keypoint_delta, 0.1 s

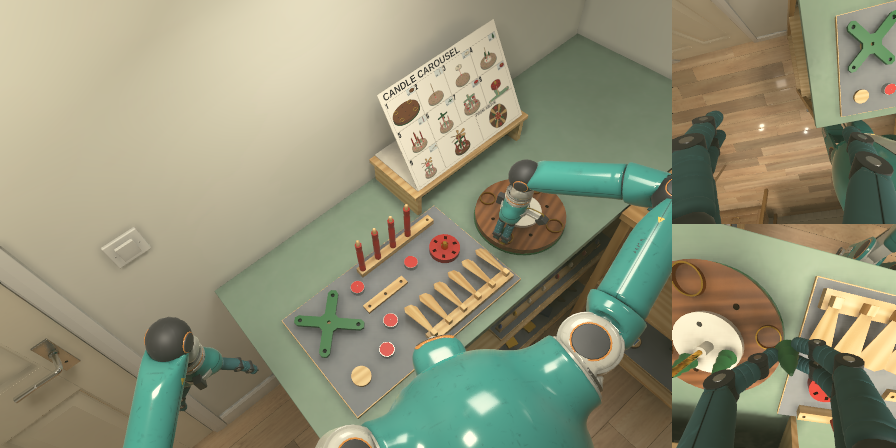R 283 1182 749, -4 100 3, -61 0 -79, 13, tips 0 -14 145, 12 16 147, -12 17 147. L -373 972 312, -1 100 0, 92 1 38, 126, tips 0 75 145, 12 -74 147, -12 -74 147. Base. Camera 1286, -12 82 56, 99 14 0

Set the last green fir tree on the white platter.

R551499523490500489511500504t500508497i500494498m500494498 L500500500500500500500500500 B500500500
